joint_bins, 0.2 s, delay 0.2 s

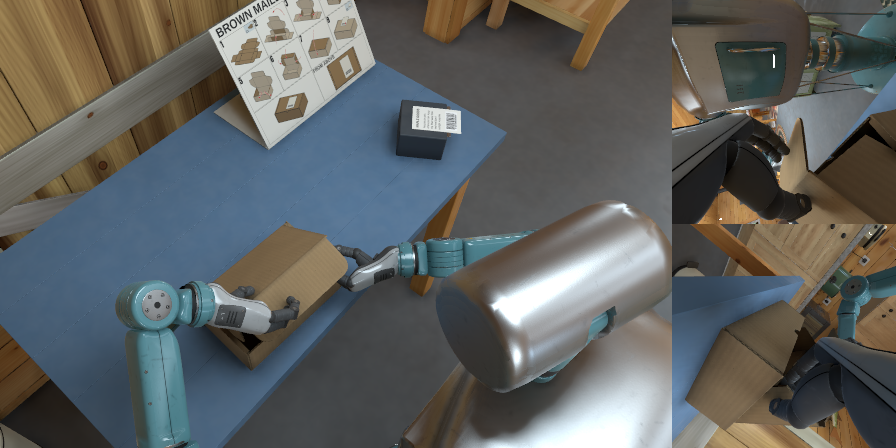R joints 17 46 -42 128 -1 -16 -47, 484 -96 918, 99 13 -10, -13 99 0, 5, tips 13 36 123, 16 55 125, 3 56 126. L joints 61 26 -33 93 108 -98 -119, 466 68 991, 25 -70 -67, 95 32 1, 56, tips 15 -11 124, 21 -82 125, 4 -82 126. Torso joints 259. Base. Camera 119 324 1823, 36 -44 -82, -74 -67 3

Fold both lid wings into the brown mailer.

143 153 125 140 162 115 142 150 128 118 128 129 140 126 129 137 127 128 128 128 128 128 128 128 147 128 128 128 128 128 128 128 128 128 128 128 128 128
